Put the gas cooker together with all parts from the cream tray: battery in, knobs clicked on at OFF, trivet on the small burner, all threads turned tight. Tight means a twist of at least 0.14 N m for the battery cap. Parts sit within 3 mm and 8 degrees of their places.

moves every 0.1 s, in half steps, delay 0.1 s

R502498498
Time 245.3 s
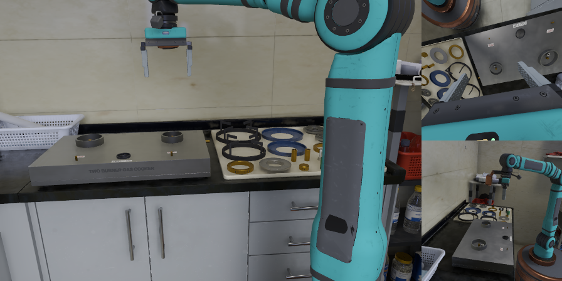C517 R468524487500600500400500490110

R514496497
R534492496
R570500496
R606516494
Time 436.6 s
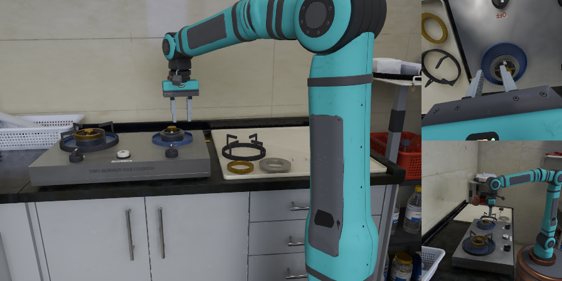C517 R480563506500600500404500473037

R641530433500452500540
R639542435500454500540
R633556437500456498524
R621570442500460498500
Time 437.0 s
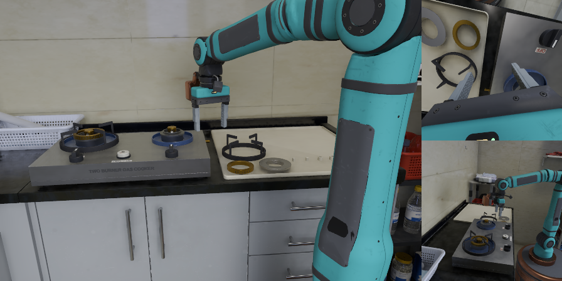C517 R504568495499600500415499448097

R596580453500468498500
R570584464500476498500
R539572480
R519554489
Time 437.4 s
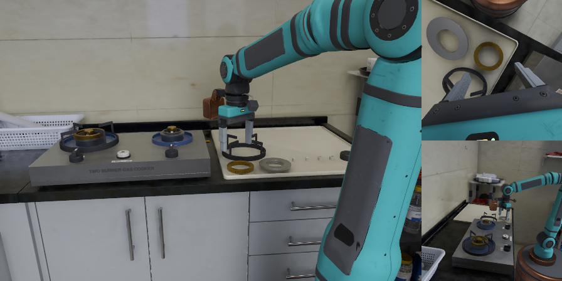C517 R520582487500600500426500433097

R506532496502498500500
hold
hold
R500498498500500500500
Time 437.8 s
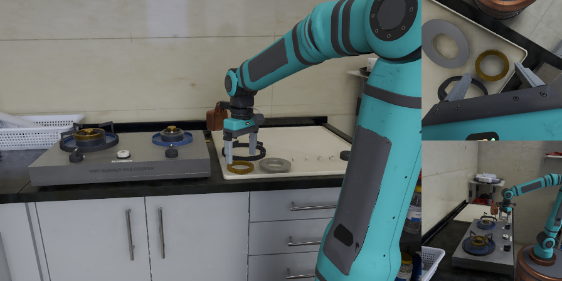C517 R521588487500600500427500432097

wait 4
R498498498
hold
hold
hold
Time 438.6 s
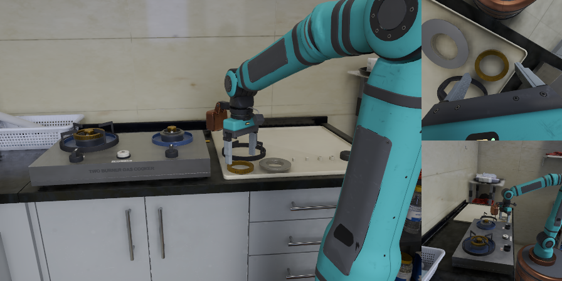C517 R521588486500600500427500432097

R502512500
R500524500
R500534498
R500534498
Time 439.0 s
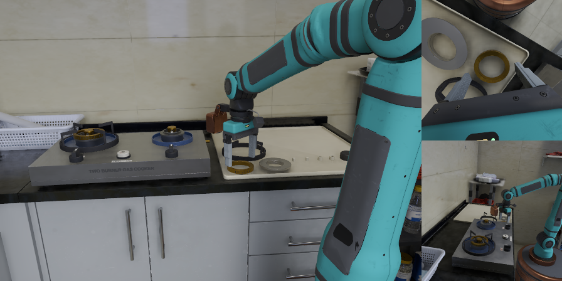C517 R521591487500600500427500432097

R500526498
R502516498
hold
hold
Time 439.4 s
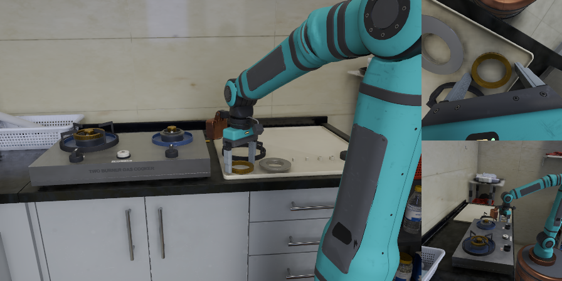C517 R521595486500600500427500432097

hold
R500498500500500500475
hold
hold
hold
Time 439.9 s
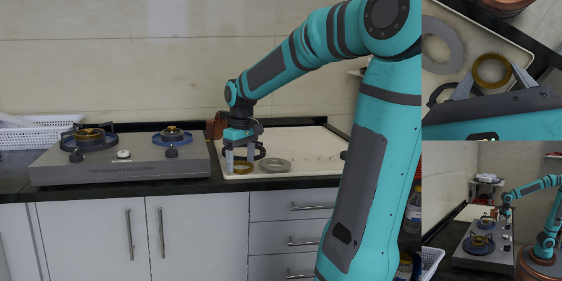C517 R521595487500600500427500432083

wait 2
R500478498
R498454498
R488416503
R472388509500502500500
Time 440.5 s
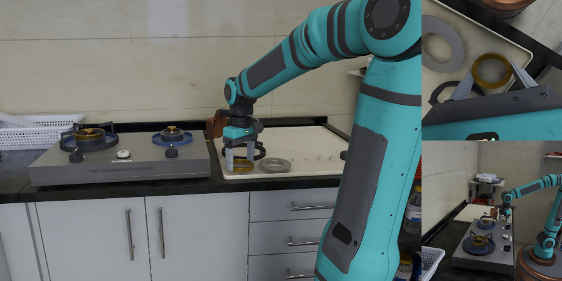C517 R520591487500600500427500432083

R447374525500504500500
R424378536500506500500
R400398547500506500500
R383416554500508500500
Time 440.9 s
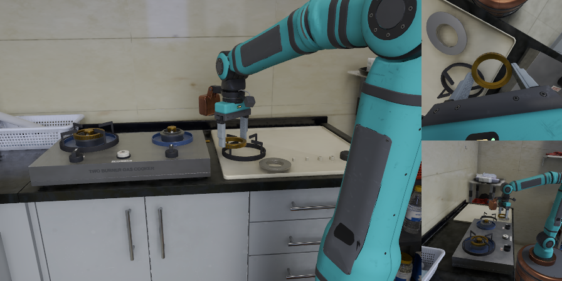C517 R511571491500600501425501433083

R371440559500508500500
R365458561500510502500
R363478561500510502500
R365494561500510502500
